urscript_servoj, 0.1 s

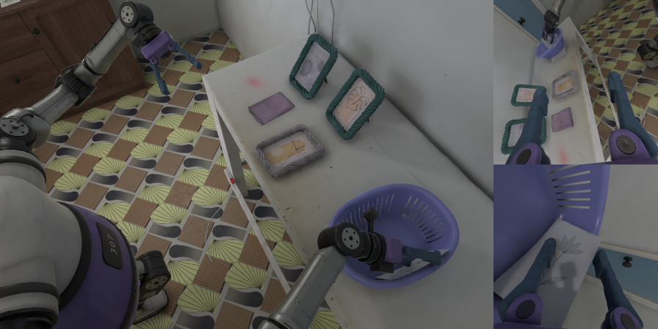R joints 79 28 -90 57 -156 56 6, 793 -335 84, 78 -38 -49, 32 -44 84, 64. L joints 44 58 -13 98 116 -87 111, 487 307 259, 20 -84 -51, -93 -1 -36, 100. Torso joints 159. Camera 414 -456 865, 15 56 -81, 91 -41 -11
servoj([1.3810, 0.4842, -1.5639, 0.9992, -2.7217, 0.9750, 0.0979]) # right
rq_move(91) # right
servoj([0.7671, 1.0178, -0.2205, 1.7055, 2.0313, -1.5210, 1.9352]) # left
rq_move(0) # left
set_torso([0.159])

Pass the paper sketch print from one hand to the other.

servoj([1.4036, 0.5218, -1.5849, 1.0555, -2.7331, 1.0008, 0.1647]) # right
rq_move(127) # right
servoj([0.7681, 1.0178, -0.2209, 1.7058, 2.0310, -1.5212, 1.9360]) # left
